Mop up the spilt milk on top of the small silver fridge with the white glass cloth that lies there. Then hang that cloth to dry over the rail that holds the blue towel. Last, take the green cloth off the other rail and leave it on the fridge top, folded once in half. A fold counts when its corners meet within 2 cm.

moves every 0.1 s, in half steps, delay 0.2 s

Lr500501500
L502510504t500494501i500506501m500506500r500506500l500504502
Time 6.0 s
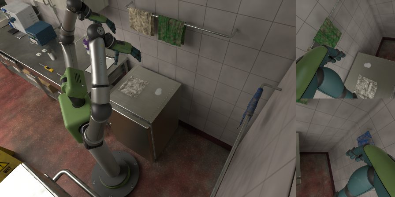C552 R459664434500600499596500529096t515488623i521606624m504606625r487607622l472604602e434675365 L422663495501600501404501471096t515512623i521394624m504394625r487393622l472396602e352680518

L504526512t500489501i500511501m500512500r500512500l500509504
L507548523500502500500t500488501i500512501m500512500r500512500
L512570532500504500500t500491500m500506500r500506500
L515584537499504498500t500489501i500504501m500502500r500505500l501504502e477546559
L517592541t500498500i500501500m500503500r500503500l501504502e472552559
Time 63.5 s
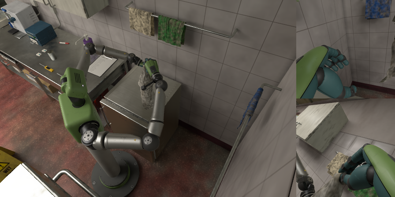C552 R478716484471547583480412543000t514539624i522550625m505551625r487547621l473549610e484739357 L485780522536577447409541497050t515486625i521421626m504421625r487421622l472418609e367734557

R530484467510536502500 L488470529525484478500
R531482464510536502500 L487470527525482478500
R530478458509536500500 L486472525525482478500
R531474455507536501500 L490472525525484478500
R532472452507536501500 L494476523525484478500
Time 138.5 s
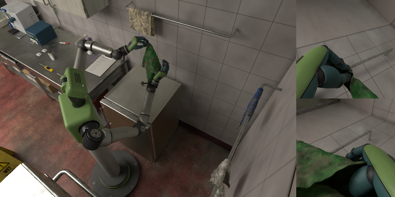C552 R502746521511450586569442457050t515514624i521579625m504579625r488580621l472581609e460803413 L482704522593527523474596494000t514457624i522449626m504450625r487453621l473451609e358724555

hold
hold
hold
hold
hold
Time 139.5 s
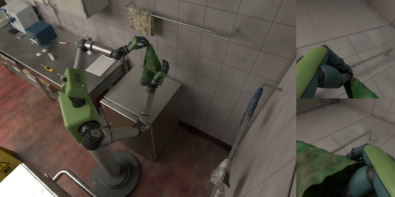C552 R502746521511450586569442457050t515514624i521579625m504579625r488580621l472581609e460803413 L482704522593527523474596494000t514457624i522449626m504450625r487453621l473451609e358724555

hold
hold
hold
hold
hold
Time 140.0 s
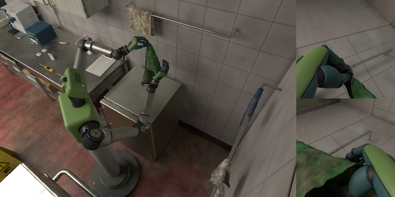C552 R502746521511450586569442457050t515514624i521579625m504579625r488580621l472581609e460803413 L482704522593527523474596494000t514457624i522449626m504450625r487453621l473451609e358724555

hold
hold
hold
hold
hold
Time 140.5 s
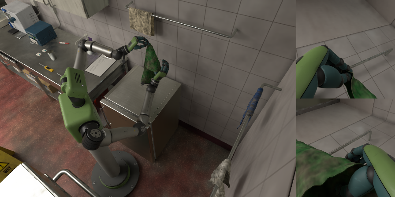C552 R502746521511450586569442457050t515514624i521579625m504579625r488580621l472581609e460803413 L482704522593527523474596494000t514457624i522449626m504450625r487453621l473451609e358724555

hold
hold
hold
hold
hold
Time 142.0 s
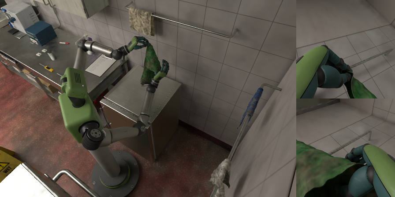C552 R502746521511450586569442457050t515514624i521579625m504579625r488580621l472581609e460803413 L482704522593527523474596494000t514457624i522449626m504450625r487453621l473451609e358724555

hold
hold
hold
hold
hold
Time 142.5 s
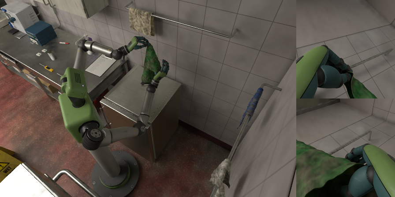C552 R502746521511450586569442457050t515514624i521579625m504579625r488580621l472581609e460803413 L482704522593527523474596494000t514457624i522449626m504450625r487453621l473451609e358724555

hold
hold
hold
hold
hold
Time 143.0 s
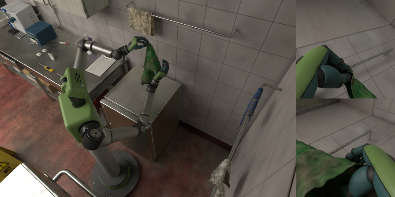C552 R502746521511450586569442457050t515514624i521579625m504579625r488580621l472581609e460803413 L482704522593527523474596494000t514457624i522449626m504450625r487453621l473451609e358724555

hold
hold
hold
hold
hold
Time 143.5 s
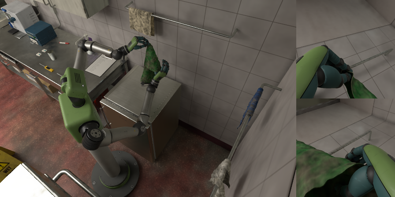C552 R502746521511450586569442457050t515514624i521579625m504579625r488580621l472581609e460803413 L482704522593527523474596494000t514457624i522449626m504450625r487453621l473451609e358724555

hold
hold
hold
hold
hold
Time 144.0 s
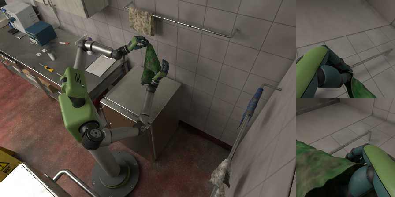C552 R502746521511450586569442457050t515514624i521579625m504579625r488580621l472581609e460803413 L482704522593527523474596494000t514457624i522449626m504450625r487453621l473451609e358724555

R500510487497500504500e506510481 L500500500499498503500
R501522472495498512500e508522460 L502502499499494503500
R501534459491498518500e498538447 L504502498499490503500
R496538453490496521500 L503502501497486504500
R487536448490496523500 L501502502496482506500
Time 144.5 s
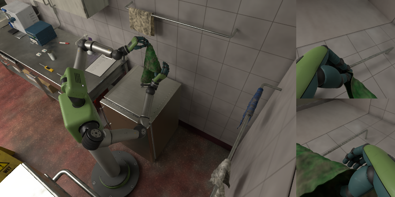C552 R503750517513453587572445459050t515514624i521579625m504579625r488580621l472581609e461806409 L482705522592529526472596492000t514457624i522449626m504450625r487453621l473451609e359723555

R477530447488496524500 L504504498496478506500
R466520448488496524500e477542442 L504504500496476506500
R457512450487496523500e495524442 L504504500495476507500
R449506457489496522500e495518451 L504504500496478509500
R446502460489496522500 L504504500497478508500
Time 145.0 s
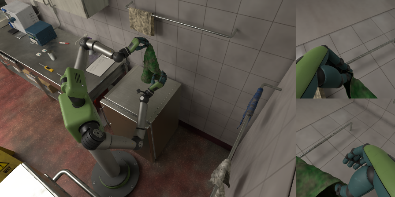C552 R497758503519466592585458467050t515514624i521579625m504579625r488580621l472581609e454820394 L482706523584535542470594483000t514457624i522449626m504450625r487453621l473451609e365718551

R444500461489496522500 L504504503496476506500
R447500462489496519500 L504502500495476507500e534472474
R455500469490496516500 L504502500495478507500e533472472
R468500478493498513500 L504502500496478506500e530478476
R483500489 L505504504496480506500e529484478
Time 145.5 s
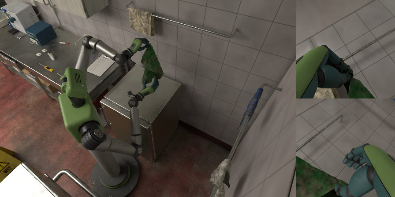C552 R482759492521480596593472474050t515514624i521579625m504579625r488580621l472581609e452824383 L483707523571542556468591472000t514456624i522448626m504450625r487453621l473451609e374711545

L504502503498486505500e522488482
L503502501499490503500
R500500500 L502502499499492503500
hold
hold
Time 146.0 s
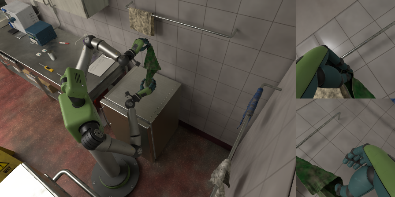C552 R479759490521483596594476475050t515514624i521579625m504579625r488580621l472581609e452824382 L484708524560547565468588466000t514456624i522448626m504450625r487453621l473451609e380706540

hold
hold
hold
hold
hold
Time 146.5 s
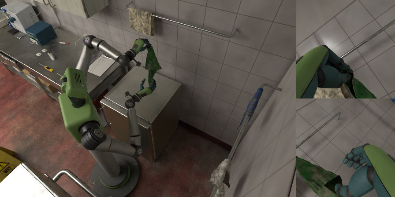C552 R479759489521483596594476475050t515514624i521579625m504579625r488580621l472581609e452824382 L484708524559547565468588465000t514456624i522448626m504450625r487453621l473451609e381706539

hold
hold
hold
hold
hold
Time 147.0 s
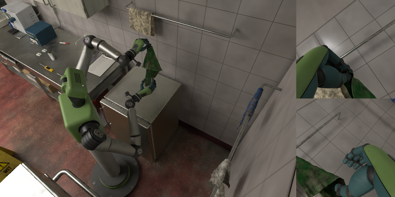C552 R479759489521483596594476475050t515514624i521579625m504579625r488580621l472581609e452824382 L484708524559547565468588465000t514456624i522448626m504450625r487453621l473451609e381706540

hold
hold
hold
hold
hold
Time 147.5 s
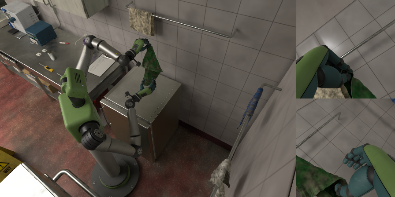C552 R479759489521483596594476475050t515514624i521579625m504579625r488580621l472581609e452824382 L484708524559547565468588465000t514456624i522448626m504450625r487453621l473451609e381706540

hold
hold
hold
hold
hold
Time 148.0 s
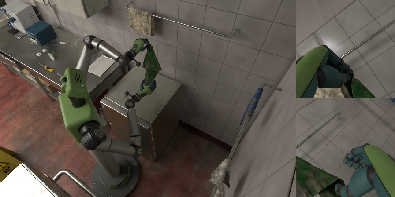C552 R479759489521483596594476475050t515514624i521579625m504579625r488580621l472581609e452824382 L484708524559547565468588465000t514456624i522448626m504450625r487453621l473451609e381706540

hold
hold
hold
hold
hold
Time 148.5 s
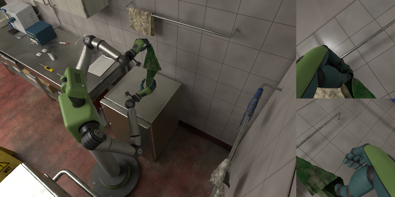C552 R479759489521483596594476475050t515514624i521579625m504579625r488580621l472581609e452824382 L484708524559547565468588465000t514456624i522448626m504450625r487453621l473451609e381706540

hold
hold
hold
hold
hold
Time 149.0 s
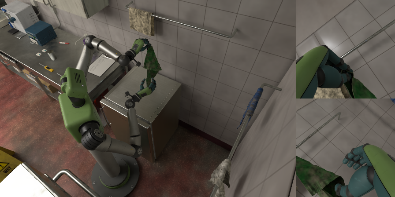C552 R479759489521483596594476475050t515514624i521579625m504579625r488580621l472581609e452824382 L484708524559547565468588465000t514456624i522448626m504450625r487453621l473451609e381706540

hold
hold
hold
hold
hold
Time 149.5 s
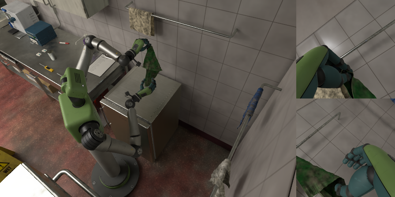C552 R479759489521483596594476475050t515514624i521579625m504579625r488580621l472581609e452824382 L484708524559547565468588465000t514456624i522448626m504450625r487453621l473451609e381706540

hold
hold
hold
hold
hold
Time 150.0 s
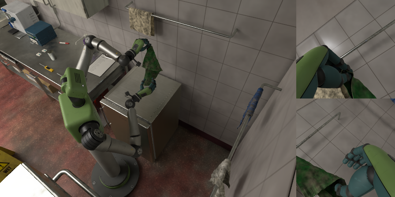C552 R479759489521483596594476475050t515514624i521579625m504579625r488580621l472581609e452824382 L484708524559547565468588465000t514456624i522448626m504450625r487453621l473451609e381706540

hold
hold
hold
L502500499502502504500
L504500498504504507500
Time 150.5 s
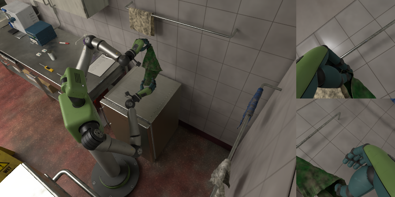C552 R479759489521483596594476475050t515514624i521579625m504579625r488580621l472581609e452824382 L484708524559547565468588465000t514456624i522448626m504450625r487453621l473451609e381706540

L506498499506506512500
L508498498511508517500
L509500495513510520500
L511500495515510524500
L511498495514510527500e490486494
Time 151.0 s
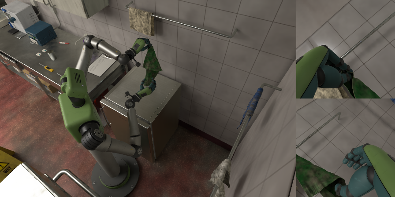C552 R479759489521483596594476475050t515514624i521579625m504579625r488580621l472581609e452824382 L485708523557549565457586473000t514456624i522448626m504450625r487453621l473451609e380705540

L511498495513512525500e489486492
L510498493514512522500e491488496
L511500495515512524500e493490495
L512500494515512524500
L511498495513512525500
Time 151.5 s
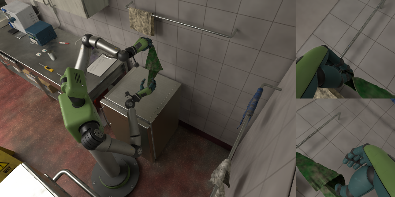C552 R479759489521483596594476475050t515514624i521579625m504579625r488580621l472581609e452824382 L488708522552553567436576489000t514456624i522449626m504450625r487453621l473451609e378702538

L511500495513512525500
L511500495514512522500
L511498495513510520500
L509498495510508520500
L507500496507506514500
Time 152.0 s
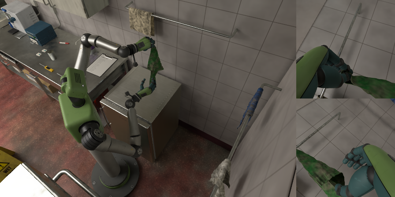C552 R479759489521483596594476475050t515514624i521579625m504579625r488580621l472581609e452824382 L491708521547555569420560506000t514456624i522449626m504450625r487453621l473451609e377700537

L504500498505504509500
hold
hold
hold
hold
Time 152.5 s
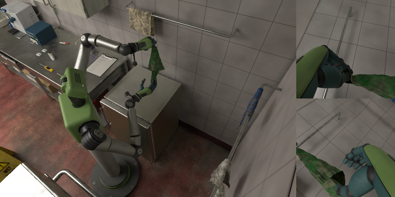C552 R479759489521483596594476475050t515514624i521579625m504579625r488580621l472581609e452824382 L492708520544556570415551512000t514455624i522449626m504449625r487453621l473451609e378699535

hold
hold
hold
hold
R498492505498504501500
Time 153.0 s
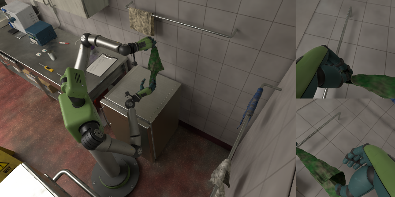C552 R479759489521483596594476475050t515514624i521579625m504579625r488580621l472581609e452824382 L492708520544556570415551512000t514455624i522449626m504449625r487453621l473451609e378699535

R497484513495512503500
R497472520491520505500
R496464522489526505500
R494460528487532505500
R493458530487534505500e505454597
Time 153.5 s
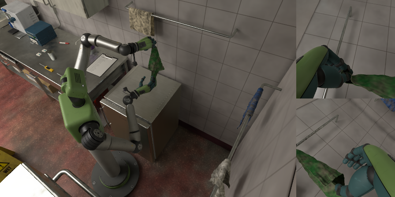C552 R479754492532488594591477466050t515514624i521579625m504579625r488580621l472581609e452823389 L492708520544556570415551512000t514455624i522449626m504449625r487453621l473451609e378699535

R493456530488534506500e516436593
R495458530488532506500e520428582
R497466533489526505500e517430568
R503480537491518505500e517436550
R508494537495510503500e519448528
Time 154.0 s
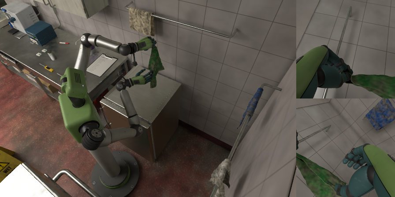C552 R479744500559501581579476443050t515514624i521579625m504579625r488580621l472581609e454809414 L492708520544556570415551512000t514455624i522449626m504449625r487453621l473451609e378699535

R509504536498504501500e519458515
R509508531e520464508
R509508527500500500500e518470504
R506506515e510482502
Re504494500
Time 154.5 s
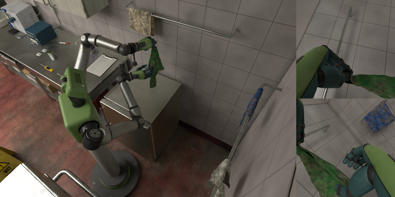C552 R481744509564504577575475439050t515514624i521579625m504579625r488580621l472581609e459795422 L492708520544556570415551512000t514455624i522449626m504449625r487453621l473451609e378699535

R500500500
hold
hold
R509504504e505494497
R518508509e511488495
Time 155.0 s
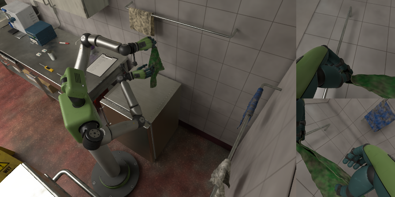C552 R481744511564504577575475439050t515514624i521579625m504579625r488580621l472581609e460793422 L492708520544556570415551512000t514455624i522449626m504449625r487453621l473451609e378699535

R522508507e514486493
R524508503e517486489
R523506497e518488486
R520506492e519488484
R511502487e519488484
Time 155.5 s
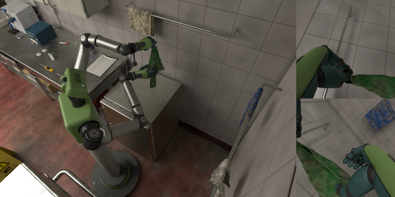C552 R486746512564504577575475439050t515514624i521579625m504579625r488580621l472581609e463790421 L492708520544556570415551512000t514455624i522449626m504449625r487453621l473451609e378699535

R507500483e518488482
R503496480e518488482
R502496479e516488483
R502496481e512492485
R501498484
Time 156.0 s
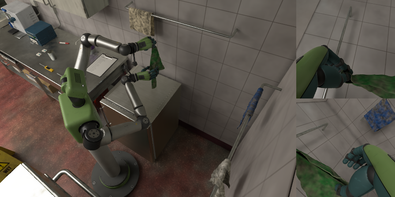C552 R489746508564504577575475439050t515514624i521579625m504579625r488580621l472581609e468787416 L492708520544556570415551512000t514455624i522449626m504449625r487453621l473451609e378699535

R500498491
hold
hold
hold
hold
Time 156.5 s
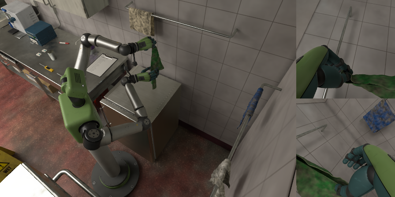C552 R489746505564504577575475439050t515514624i521579625m504579625r488580621l472581609e470786413 L492708520544556570415551512000t514455624i522449626m504449625r487453621l473451609e378699535

hold
R502502499t500505501i500495500m500495500r500495500l500494500
R505502497e493514499
R506502495t500505500i500495500m500495500r500495500l500494500e491522500
R504504495t500505500i500495500m500495500r500495500l500494500e491520500
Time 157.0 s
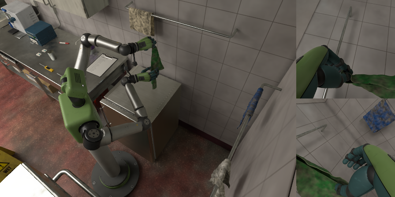C552 R489746505564504577575475439045t515517624i521577625m504577626r488578621l472578609e470786413 L492708520544556570415551512000t514455624i522449626m504449625r487453621l473451609e378699535

R504502500t500505500i500495500m500495500r500495500l500494500
R506504504i500495500m500495500r500495500l500495500
R507504505t500505500i500495500m500495500r500495500l500495500
R508506507t500505500i500495500m500495500r500495500l500495500
R506506508t500505500i500495500m500495500r500495500l500495500e503494501
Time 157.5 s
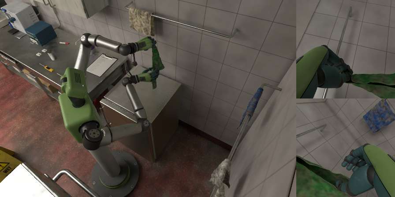C552 R491747505564504577575475439031t515523625i521569625m504569625r488570621l472570609e468790413 L492708520544556570415551512000t514455624i522449626m504449625r487453621l473451609e378699535

R506504508t500505500i500495500m500494500r500495500l500495500e507488501
R505502504t500505500i500495500m500494500r500495500l500495500e504490500
R504500503t500505500i500495500m500494500r500495500l500495500
Rt500505500i500495500m500494500r500495500l500495500
Rt500505500i500495500m500494500r500495500l500495500
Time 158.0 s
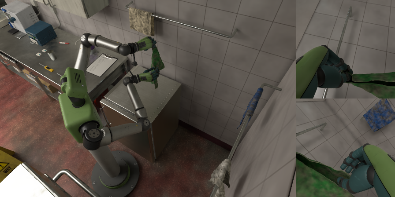C552 R492748507564504577575475439015t515531625i521562625m504560626r488562622l472562609e469789413 L492708520544556570415551512000t514455624i522449626m504449625r487453621l473451609e378699535

Rt500506500i500494500m500494500r500495500l501495500
Rt499506500i500494500m500494500r500495500l501495500
Rt499506500i500494500m500494500r500495500l500495500
Rt500506499i500494499m500494499r500495500l500495500
Rt500507499i500493498r500495500l500496500
